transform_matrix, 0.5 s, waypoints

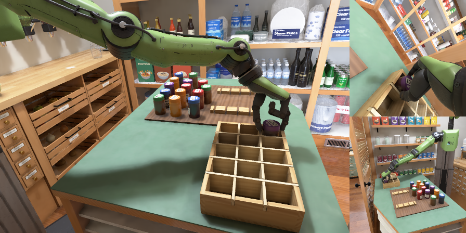R 472 -704 975, -28 -19 -94, 57 -82 0, 28, tips 15 17 124, 15 75 125, 6 44 63, -10 42 57. Base. Camera -72 -881 1293, 62 63 -46, 68 -73 -8
matrix: 0.775 0.568 -0.278 0.472 0.537 -0.823 -0.186 -0.704 -0.335 -0.005 -0.942 0.975; gripper: 0.028; thumb: 0.015 0.017 0.124; index: 0.015 0.075 0.125; middle: 0.006 0.044 0.063; ring: -0.010 0.042 0.057
base: 0.000 0.000 0.000

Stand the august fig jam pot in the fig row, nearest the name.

matrix: 0.814 0.504 -0.288 0.479 0.477 -0.864 -0.163 -0.692 -0.331 -0.005 -0.944 1.012; gripper: 0.034; thumb: 0.015 0.013 0.124; index: 0.015 0.082 0.125; middle: 0.006 0.043 0.073; ring: -0.010 0.040 0.065
